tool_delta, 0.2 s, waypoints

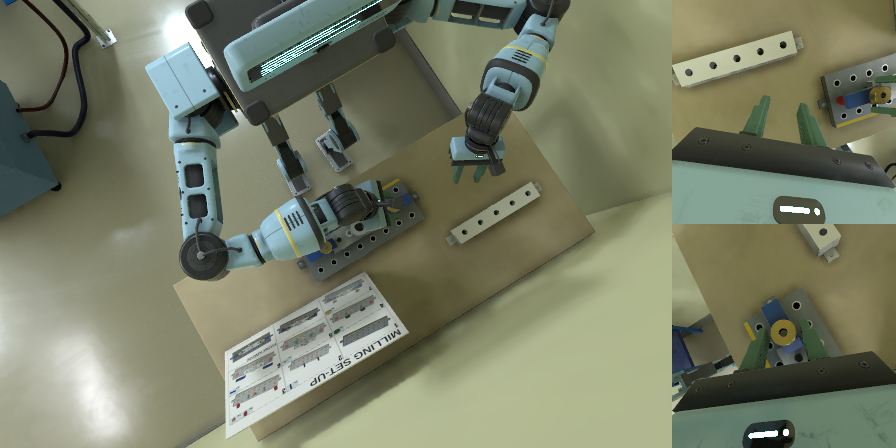R 126 1115 196, 57 81 13, 22 0 -98, 43. L 300 1067 258, 1 92 -40, -100 0 -3, 39. Base. Camera 1199, -2 99 13, 100 2 0

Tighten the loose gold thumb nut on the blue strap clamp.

R500500500500498500500 L500500500 B500500500
